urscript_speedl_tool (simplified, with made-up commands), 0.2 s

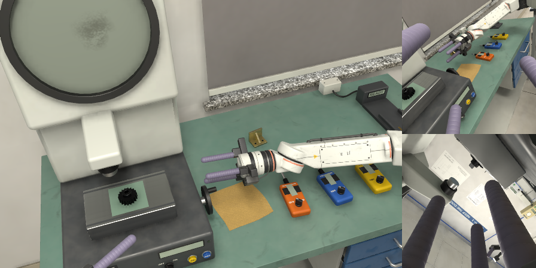R -42 832 784, -98 -2 -19, -3 100 2, 55. L -151 669 394, 61 12 79, 79 6 -61, 116. Camera 1048, -5 66 75, 100 7 0

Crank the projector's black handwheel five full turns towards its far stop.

right: speedl(in_tool([0.034, 0.136, -0.160, -0.28, -0.38, -0.03]), a=5)
right: rq_move(133)
left: speedl(in_tool([0.000, 0.000, 0.000, 0.00, 0.00, 0.00]), a=5)
left: rq_move(0)
